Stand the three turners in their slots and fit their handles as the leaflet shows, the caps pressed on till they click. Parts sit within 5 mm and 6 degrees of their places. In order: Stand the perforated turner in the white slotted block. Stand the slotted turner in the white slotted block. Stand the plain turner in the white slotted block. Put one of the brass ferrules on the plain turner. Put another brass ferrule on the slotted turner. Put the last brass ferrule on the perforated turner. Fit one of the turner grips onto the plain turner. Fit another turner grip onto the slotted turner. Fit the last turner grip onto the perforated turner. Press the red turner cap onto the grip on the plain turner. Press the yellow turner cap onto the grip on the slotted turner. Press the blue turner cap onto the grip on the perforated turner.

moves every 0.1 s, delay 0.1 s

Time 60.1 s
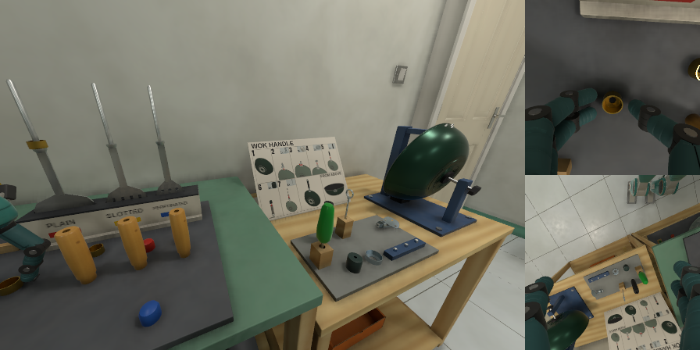C521 R571458283500600500400500499126t500425646i512574647m488574647e623436242 L397565300500600500593500537034t500526646i512475647m488475647e365472242

hold
Lt500495500i500504500m500504500
Li500505500m500505500
Lt500494500m500505500
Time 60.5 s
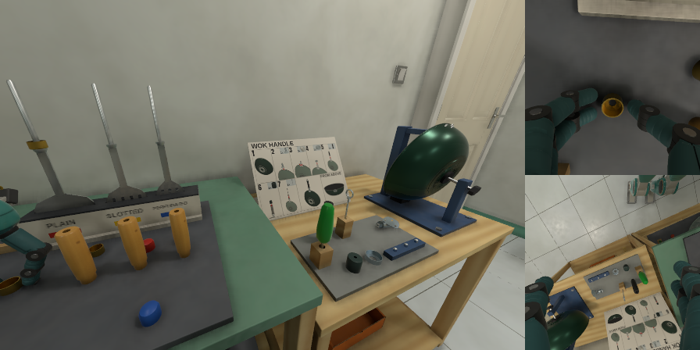C521 R571458283500600500400500499126t500425646i512574647m488574647e623436242 L397565299500600500593500537028t500523646i512478647m488477647e365472242

L500501500t500494500i500505500m500505500
Lt500494500i500505500m500505500
Lt500494500i500505500m500505500
Lt500494500i500505500m500505500
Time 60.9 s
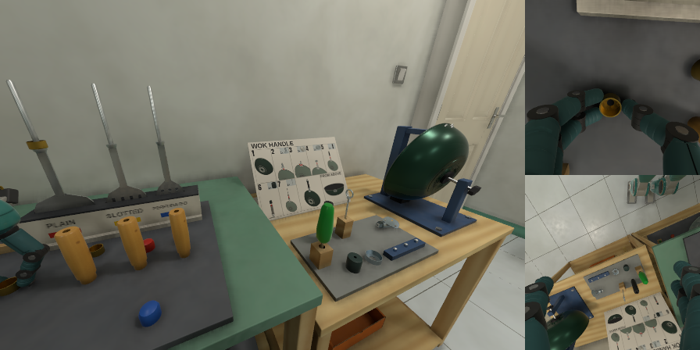C521 R571458283500600500400500499126t500425646i512574647m488574647e623436242 L397565300500600500593500537017t500517646i512483647m488483647e365472242

Lt500498500i500501500m500501500
Lt500493497i500504498m500505498
Lt500487494i500509496m500509496
Lt500483492i500512495m500512495
hold
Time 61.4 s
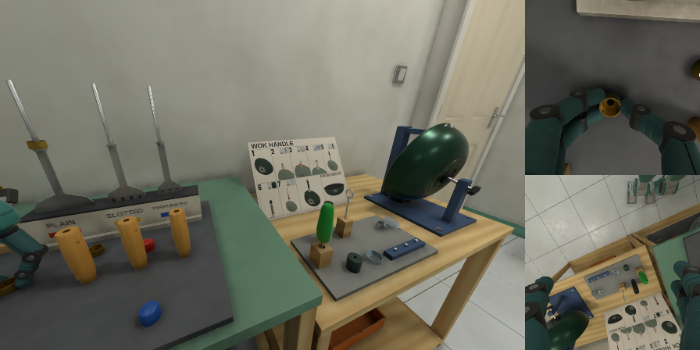C521 R571458283500600500400500499126t500425646i512574647m488574647e623436242 L397565299500600500593500537014t500515645i512484646m488484646e365472242

Li500512495m500512495
hold
Lm500512496
L500499500
L500491500
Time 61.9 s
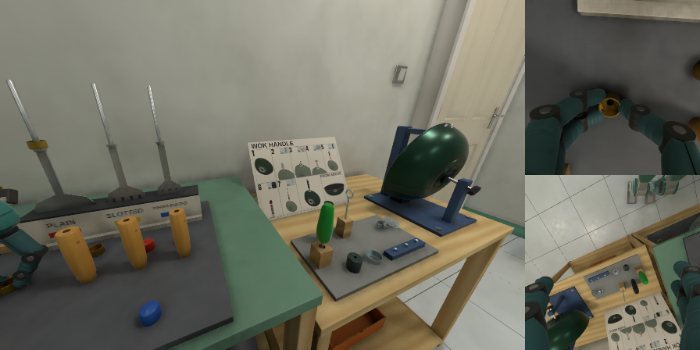C521 R571458283500600500400500499126t500425646i512574647m488574647e623436242 L397565299500600500593500537013t500515645i512485646m488484646e365472242

L502481502
L507469505
L512461509
L515456512
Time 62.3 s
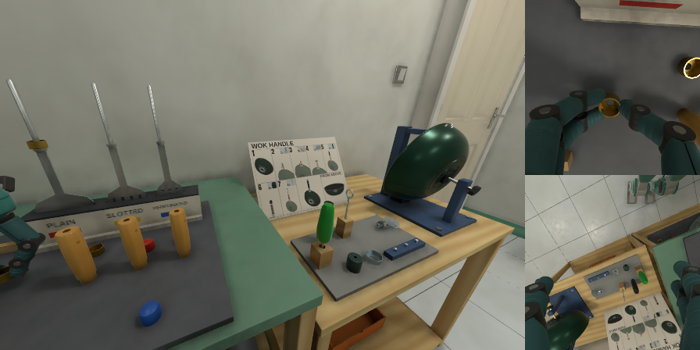C521 R571458283500600500400500499126t500425646i512574647m488574647e623436242 L398558300500600500593500537013t500515645i512485646m488484646e365469241

L517455513
L518455513
L517455513
L515454513e508486512
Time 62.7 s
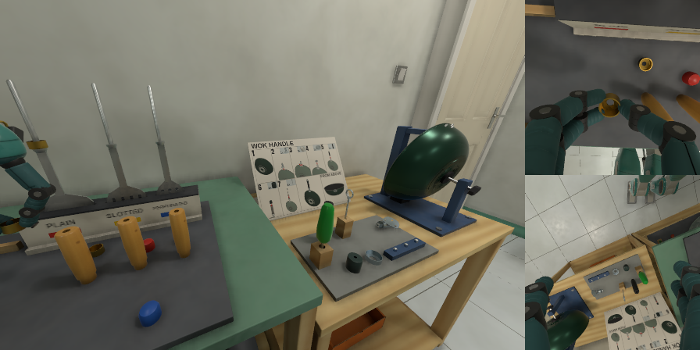C521 R571458283500600500400500499126t500425646i512574647m488574647e623436242 L406536306500600500593500537013t500515645i512485646m488484646e367463245

L514454513
L514455513
L513454515
L512456519
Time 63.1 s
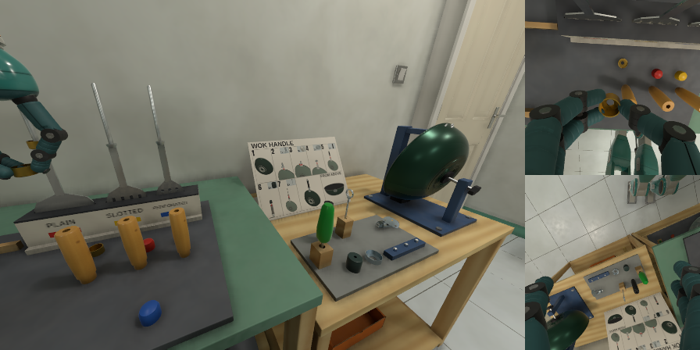C521 R571458283500600500400500499126t500425646i512574647m488574647e623436242 L412516312500600500593500538013t500515645i512485646m488484646e371458251

L511457523
L510460526
L509461529
L508464531
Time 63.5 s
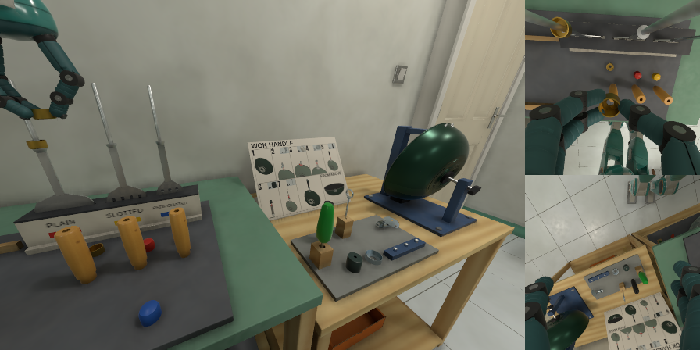C521 R571458283500600500400500499126t500425646i512574647m488574647e623436242 L417497323500600500593500538013t500515645i512485646m488484646e380454262

L507468532
L505477526e526484518
L503485518e518484510
L501491509e510489505
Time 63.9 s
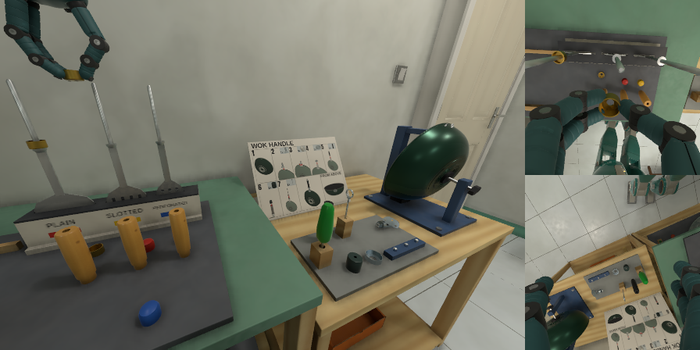C521 R571458283500600500400500499126t500425646i512574647m488574647e623436242 L419485335500600500593500538013t500515645i512485646m488484646e391447270

L500498503
hold
hold
hold
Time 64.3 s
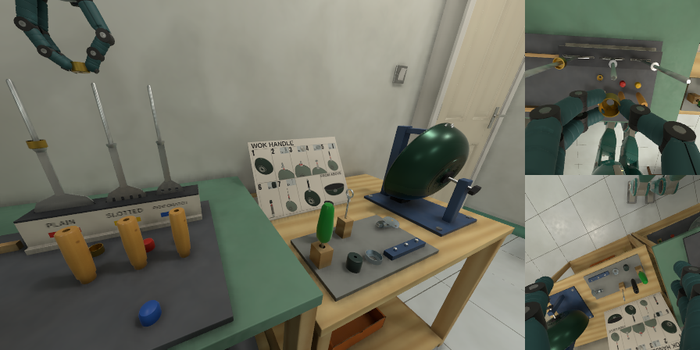C521 R571458283500600500400500499126t500425646i512574647m488574647e623436242 L420483336500600500593500538013t500515645i512485646m488484646e392446271

hold
L498501508500500501500
L496502516
L497504516500500501500
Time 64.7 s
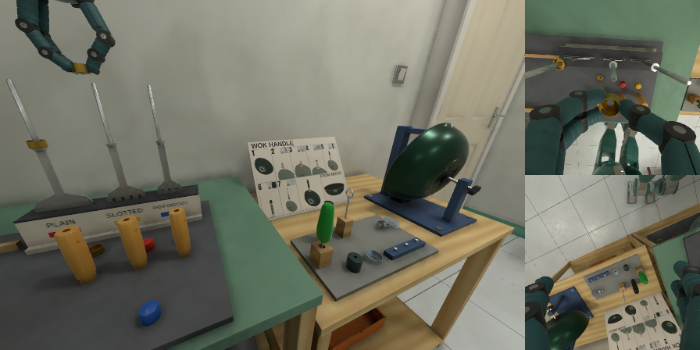C521 R571458283500600500400500499126t500425646i512574647m488574647e623436242 L419484339499600500593501538013t500515645i512485646m488484646e395447273

L497507511
L498508506500500501500
L499508502
L500505500
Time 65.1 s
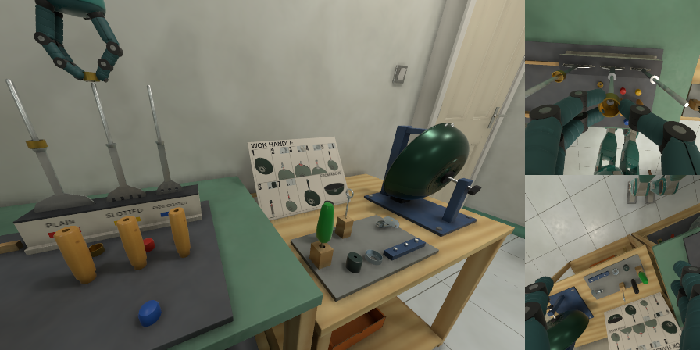C521 R571458283500600500400500499126t500425646i512574647m488574647e623436242 L418486343498600500593502538013t500515645i512485646m488484646e397448275

L500502500t500485494i500512496m500513495
hold
hold
L500508500
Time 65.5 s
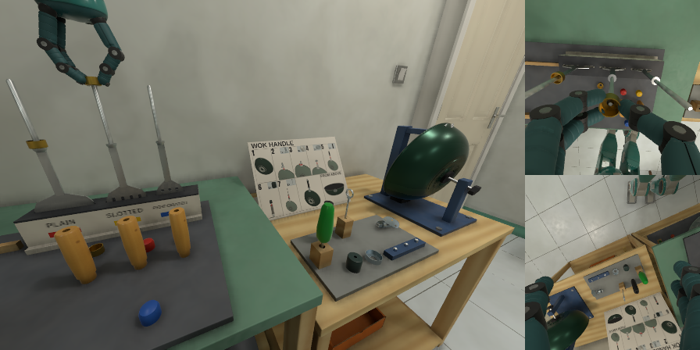C521 R571458283500600500400500499126t500425646i512574647m488574647e623436242 L418487343498600500593502538013t500515645i512485646m488484646e396448275

L500517500
L500526500
L500532501
L500537500
